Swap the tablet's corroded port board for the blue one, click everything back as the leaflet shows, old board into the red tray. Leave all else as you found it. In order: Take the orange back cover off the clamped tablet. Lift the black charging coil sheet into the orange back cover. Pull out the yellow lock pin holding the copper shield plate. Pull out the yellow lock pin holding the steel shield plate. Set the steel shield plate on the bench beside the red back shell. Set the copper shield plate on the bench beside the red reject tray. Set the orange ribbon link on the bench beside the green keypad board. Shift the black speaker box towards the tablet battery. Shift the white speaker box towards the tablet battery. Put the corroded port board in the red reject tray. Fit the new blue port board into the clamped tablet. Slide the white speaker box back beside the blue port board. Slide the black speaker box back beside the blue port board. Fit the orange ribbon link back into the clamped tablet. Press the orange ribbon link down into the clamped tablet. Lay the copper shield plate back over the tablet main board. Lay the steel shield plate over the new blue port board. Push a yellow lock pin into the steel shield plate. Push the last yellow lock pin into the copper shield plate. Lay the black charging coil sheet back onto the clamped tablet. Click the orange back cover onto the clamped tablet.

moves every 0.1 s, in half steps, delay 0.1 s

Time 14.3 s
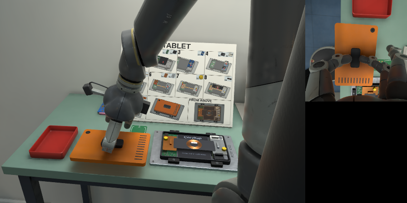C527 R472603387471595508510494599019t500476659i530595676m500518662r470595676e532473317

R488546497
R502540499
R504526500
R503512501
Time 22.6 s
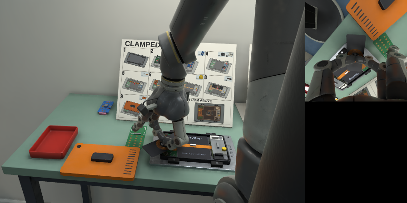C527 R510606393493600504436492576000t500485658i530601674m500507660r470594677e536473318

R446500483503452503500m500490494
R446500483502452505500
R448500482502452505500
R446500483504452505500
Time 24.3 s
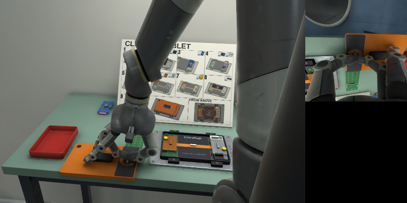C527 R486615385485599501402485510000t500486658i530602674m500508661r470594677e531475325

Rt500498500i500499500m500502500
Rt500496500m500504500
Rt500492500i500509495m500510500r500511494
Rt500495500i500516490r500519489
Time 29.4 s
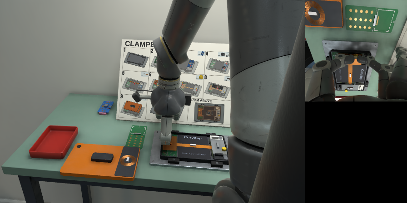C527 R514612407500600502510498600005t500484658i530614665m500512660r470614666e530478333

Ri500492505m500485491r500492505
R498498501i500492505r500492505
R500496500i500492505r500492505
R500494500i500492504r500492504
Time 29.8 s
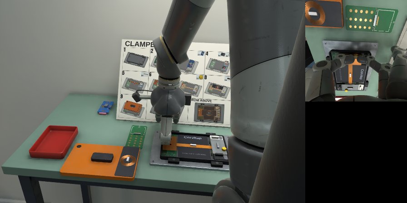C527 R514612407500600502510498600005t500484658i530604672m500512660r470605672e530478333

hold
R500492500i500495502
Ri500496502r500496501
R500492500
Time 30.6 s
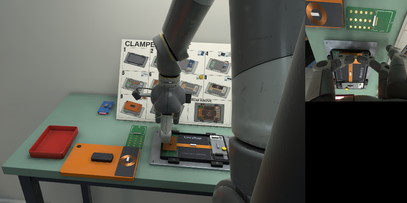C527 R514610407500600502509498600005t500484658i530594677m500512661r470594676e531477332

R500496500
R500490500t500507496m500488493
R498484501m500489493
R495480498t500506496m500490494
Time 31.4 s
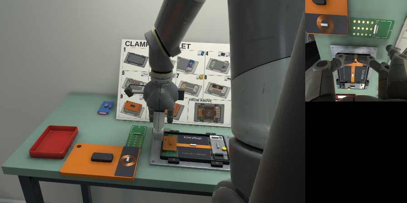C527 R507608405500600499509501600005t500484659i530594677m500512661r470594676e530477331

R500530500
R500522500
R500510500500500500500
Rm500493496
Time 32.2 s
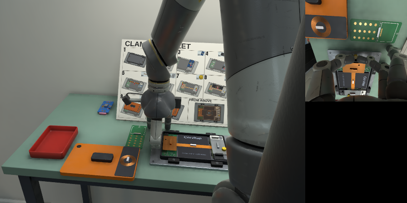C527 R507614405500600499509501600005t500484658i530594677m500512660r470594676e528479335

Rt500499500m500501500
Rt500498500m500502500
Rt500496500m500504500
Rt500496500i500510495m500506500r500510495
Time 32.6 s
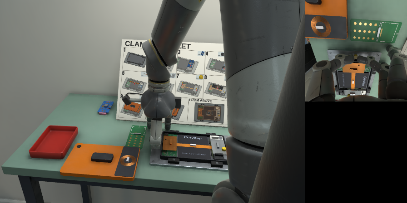C527 R507614405500600499510501600007t500483658i530594677m500513660r470594676e528479335

Ri500519490r500516491
Rt500499500i500523486r500522488
Rm500501500r500516490
Ri500511491r500512491
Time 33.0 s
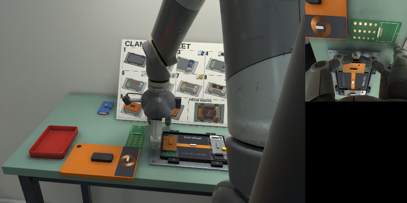C527 R507614405500600499510501600015t500479658i530614666m500518660r470614666e528479335

Ri500508493r500507494
Ri500506495r500505496
R500496500r500504497
R500486500r500505496
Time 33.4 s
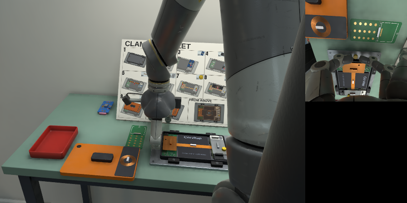C527 R507614405500600499510501600015t500479658i530624658m500518660r470620661e528479335

R504476498r500504496
R514466496
R531462495r500504496
R561476490
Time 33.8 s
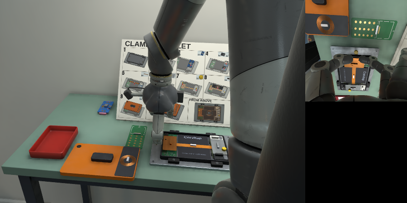C527 R509608404500600499509501600015t500479658i530624657m500518660r470621661e529477332

R587494485500500500500
R599500481502500499500
R600500479
R597500480r500505496
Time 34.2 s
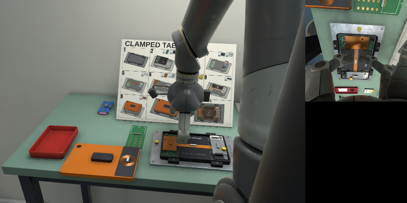C527 R528606401500600500509500600015t500479658i530624657m500518660r470622660e535475325

R596500483502500499500
R597500482r500503497
R592502480
R564514486
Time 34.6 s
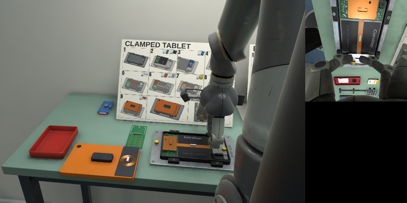C527 R549606396499600501509499600015t500479658i530624657m500518660r470625656e539474321

R537526494
R514528498
R504522498
hold
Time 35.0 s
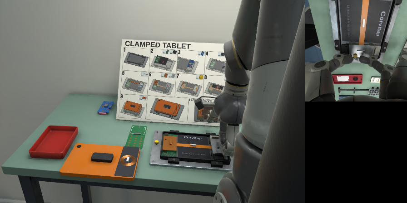C527 R556611395500600501509499600015t500479658i530624657m500518660r470625656e541474323

R500502500
R500500500
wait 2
Rt500505500m500495500
hold
Rt500505500m500495500
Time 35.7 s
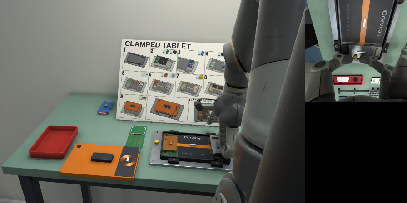C527 R556612395500600501509499600014t500480658i530624657m500517660r470625656e541475324

Rt500504500m500495500
Rt500499500m500495500
Rm500498500
Rt500503497i500498502m500495496r500497502
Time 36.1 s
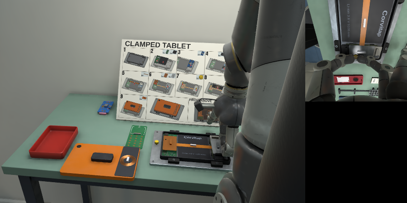C527 R556612395500600501509499600005t500484659i530624657m500512661r470625656e541475324

Rt500507495i500493506m500490493r500493506
Rt500510495m500486491r500493506
Rt500509495i500492506r500492506
Rt500510495i500492506m500485491r500492506
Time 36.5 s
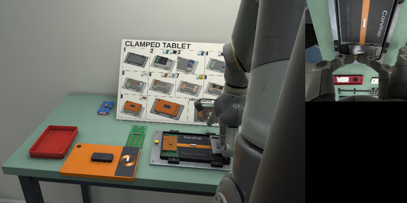C527 R556612395500600501509499600005t500483658i530619662m500512660r470620661e541475324

Ri500492506r500492506
Ri500492505r500492505
Ri500492505r500492505
Ri500492505r500492505
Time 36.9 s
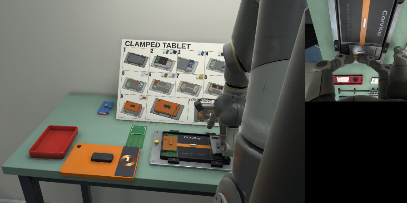C527 R556612395500600501509499600005t500484658i530610668m500512660r470611668e541475324

Ri500492505r500492505
R500496500r500492504
R500494500r500493504
Rr500494503
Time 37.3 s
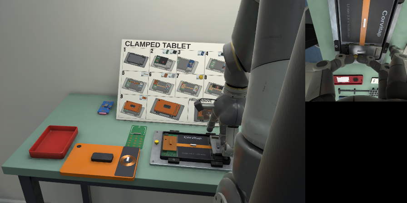C527 R556612395500600501509499600005t500484659i530601674m500512661r470601673e541475324

R500492500
hold
R500492500
hold
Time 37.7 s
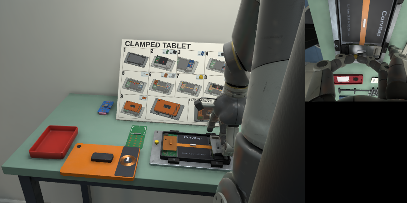C527 R556611395500600501509499600005t500484659i530600675m500512661r470595676e541474324

hold
hold
hold
R501496502t500509494m500486492r500499500
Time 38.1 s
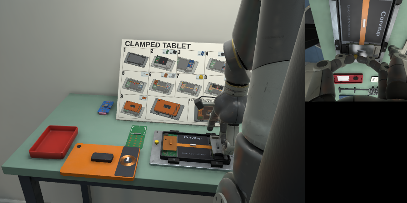C527 R556610395500600501509499600005t500484659i530600675m500512661r470595676e541474323

R501490502t500508494m500488493
R501482502t500507495m500490494
R506480504m500491495
R527488516498500501500t500506496
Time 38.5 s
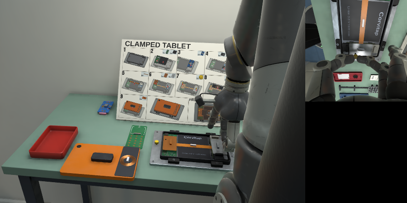C527 R557608395500600501509499600005t500484659i530600675m500512661r470594676e541474321

R544504529496500500500m500492496
R534524522
R513536509t500505496
R503532501m500493496
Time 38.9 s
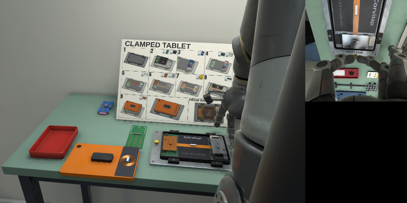C527 R563610399500600499509501600005t500484659i530600675m500512661r470594676e542475328

R500522500
R500510500
R499502498t500505497
hold
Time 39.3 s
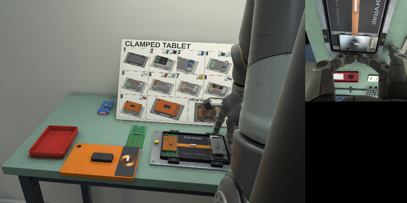C527 R564614400500600499509501600005t500484658i530600675m500512661r470594676e542477332

hold
Rt500503498m500494497
Rt500501499m500498499
Rt500499500m500501500
Rt500498500m500502500
Rt500496500m500504500
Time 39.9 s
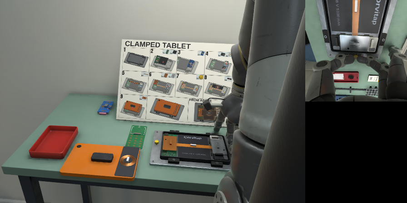C527 R564614399500600499509501600005t500484658i530600675m500512661r470594676e542477332

Rt500492500i500508495m500509500r500510495
Rt500492500i500514491m500510500r500519489
Ri500515490m500508499r500520489
Ri500515489r500519487
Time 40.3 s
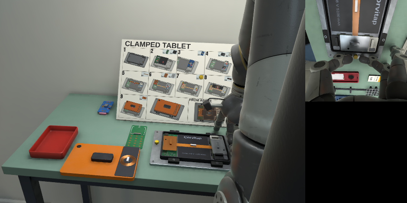C527 R564614399500600499509501600019t500478658i530606671m500520661r470603672e542477332

Ri500512490r500512491
Ri500509493r500508493
Ri500505496r500505496
Ri500503498
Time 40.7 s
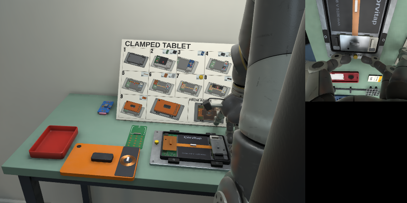C527 R564614399500600499509501600026t500474658i530622659m500524660r470621660e542477332

Rr500502499
hold
hold
R500496500
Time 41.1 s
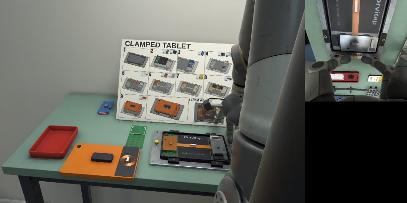C527 R564614399500600499509501600027t500474658i530625657m500524660r470624658e542477332

R500486500r500502498
R498476501
R493468499498500496500
R482464499500500489500
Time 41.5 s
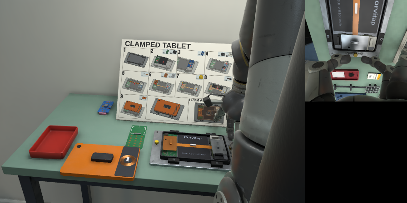C527 R563610399501600499509501600026t500474658i530625657m500524660r470623659e542476329

R464476499497500475500
R453494499497500464500
R461514502498500470500
R477528502500500485500
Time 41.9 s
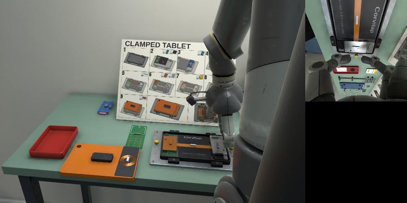C527 R556607399520598498509500600027t500474658i530625657m500524660r470623659e538475325

R493528499499500494500
R497522499
hold
hold
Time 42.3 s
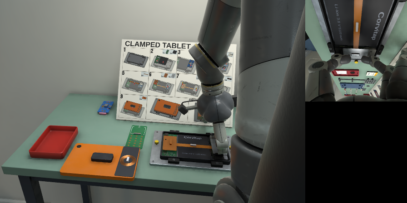C527 R554612399524597497510500600027t500474658i530625657m500524660r470623659e535476330

hold
hold
hold
R502500499t500505500m500495500r500502498
hold
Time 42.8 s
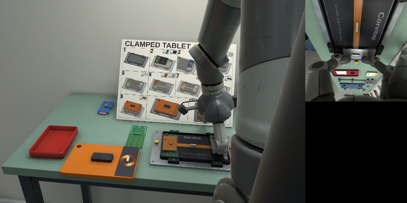C527 R554612399524597498510500600026t500474658i530625657m500524660r470623659e535476330

Rm500495500
R499500498t500500499m500495500
Rt500498500m500495500
Rm500495500
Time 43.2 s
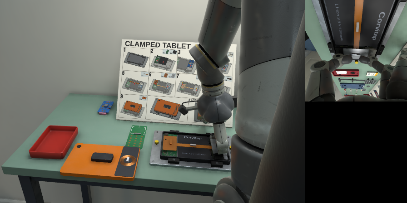C527 R554612399524597498510500600017t500478658i530625657m500518660r470622659e535476330

Rt500501499m500498498r500502498
Rt500506497i500497503m500491495r500499500
Rt500512494i500493506m500483490r500496503
Rt500514493i500492507m500478486r500494505
Ri500492506r500494504
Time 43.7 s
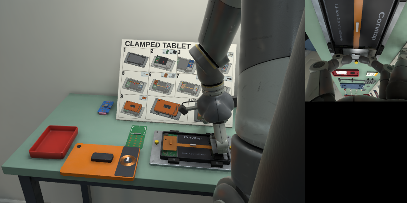C527 R554612399524597498510500600016t500478657i530622659m500517660r470618663e535476330

Rt500515492i500492506m500476485r500495503
Ri500492506r500496503
Ri500492505
Ri500492505r500502499
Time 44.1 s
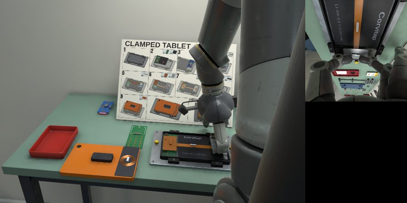C527 R554612399524597497510500600016t500478658i530613667m500517660r470606671e535476330

R500500500
R500496500i500494503
R500494500
R500490500i500495503
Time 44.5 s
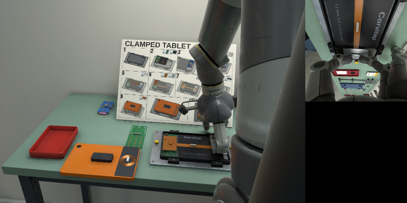C527 R554612399524597497510500600016t500478658i530604672m500517661r470608670e535476330

R501492502i500495503
R501492502
Ri500498501
hold
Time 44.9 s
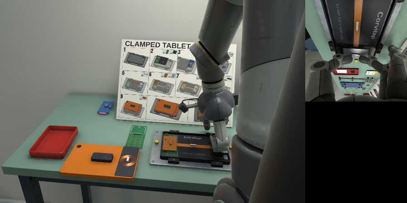C527 R554610399524597498509500600016t500478658i530598675m500517661r470608670e536476328

hold
Ri500508495r500505496
Ri500514492r500506496
Ri500514492r500507495
Ri500513491r500509493
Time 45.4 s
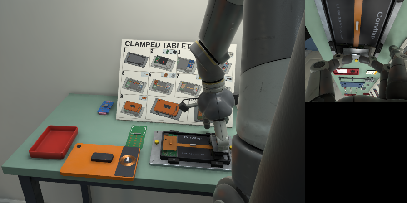C527 R554610399524597498510500600016t500478658i530604672m500517661r470611668e536476328

Ri500510493
Ri500505496r500505496
Rr500505496
Ri500505496r500505496
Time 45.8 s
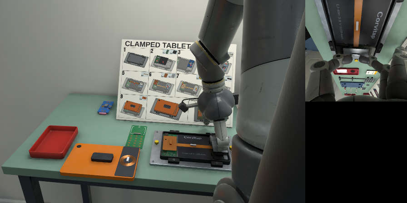C527 R554610399524597498510500600016t500478658i530616665m500517661r470618663e536476328

hold
hold
R500494500t500509495i500502498m500485492r500502498
R502488499i500502498
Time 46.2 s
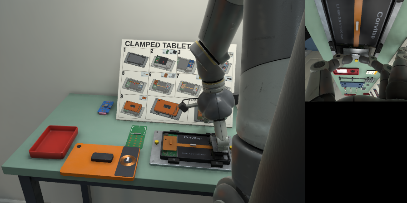C527 R554610399524597498510500600016t500478658i530620661m500517661r470622659e536476328

R503478497r500502498
R508474494i500502498r500503497
R529482476502500499500i500502498
R554494458t500507496m500489494
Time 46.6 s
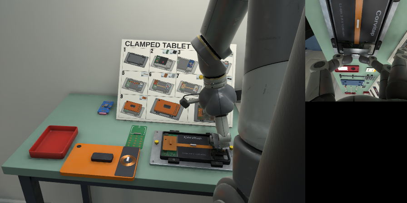C527 R555605398524597498509500600016t500478658i530619662m500517661r470624657e536475324

R569498444503500501500
R573504443503500501500
R558520454502500499500
R537538470
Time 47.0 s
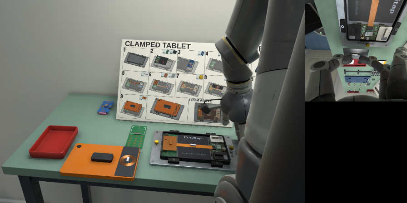C527 R569605387524597500509498600016t500478658i530617664m500517661r470626656e540473314

R516548486
R505546496
R502534499
R500522500
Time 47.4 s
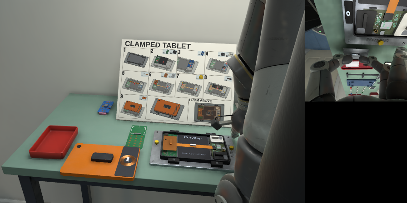C527 R574614383524597500510498600016t500478658i530617664m500517661r470626656e541474320

R499512498i500502498
R498508501i500502498
Ri500502498
hold
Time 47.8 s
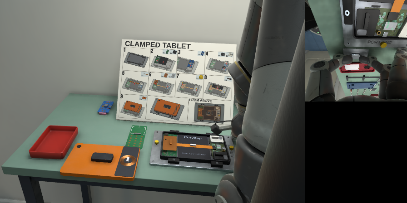C527 R574617383524597502510496599016t500478658i530619662m500518661r470626656e541474321

Rt500505497i500502499m500491495
Rt500502499i500501499m500497498
Rt500499500i500499500m500501500
Rt500497500i500498501m500502500
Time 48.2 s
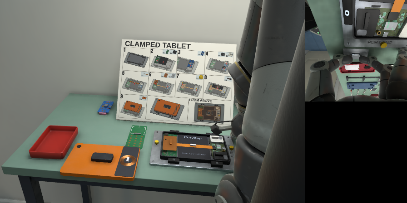C527 R574617383524597502510496599016t500478657i530620661m500518661r470626656e541474321

Rt500496500i500498502m500504500
Rt500495500i500499502m500505500
R498502501497496499500t500497500
Ri500498502
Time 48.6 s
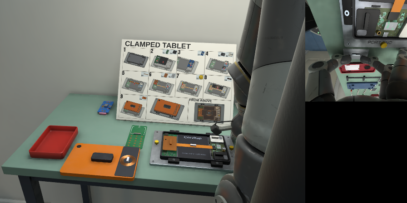C527 R574617383524597502510496599024t500474658i530620661m500522661r470626656e541474322

hold
Ri500498502
Ri500497502
hold
R498500501
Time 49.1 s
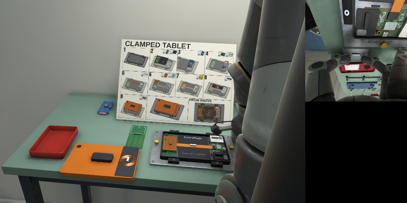C527 R574617383524597502510495599026t500473657i530619662m500523661r470626656e541474321

R498490501
R497476499
R494458501i500502498
R485446505i500507495m500501500
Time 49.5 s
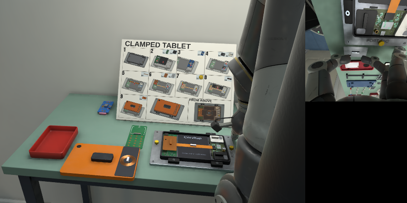C527 R574613383524597501509496599026t500473657i530613667m500523661r470626656e541473319

R455460516i500510492r500499501
R424482526497500499500t500501500i500509493m500501499
R407496533496500500500i500508493m500500499
R405500532
